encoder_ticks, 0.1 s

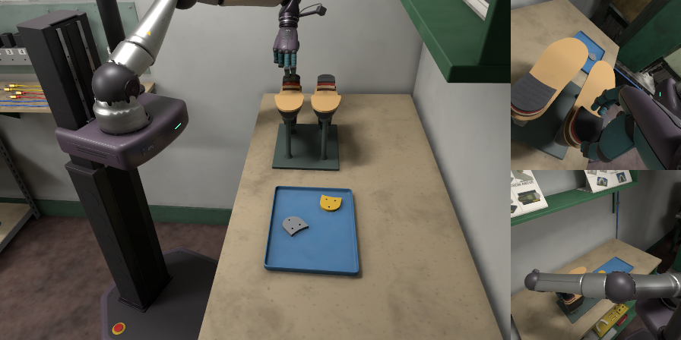R joints -88 64 -50 52 13 100 123, 340 477 1049, 0 0 -100, 29 -96 0, 54, tips 15 12 124, 24 81 126, 6 81 126, -9 40 66, -21 39 59. Torso joints 751. Base. Camera 813 -661 1576, -39 70 -60, 89 45 -6
1048,2773,1482,2639,2200,3188,3449,54,15,12,124,24,81,126,6,81,126,-9,40,66,-21,39,59,751,0,0,2048

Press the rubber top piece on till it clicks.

1048,2773,1482,2639,2200,3189,3449,37,15,22,124,24,73,125,6,73,126,-10,40,66,-21,39,59,751,0,0,2048
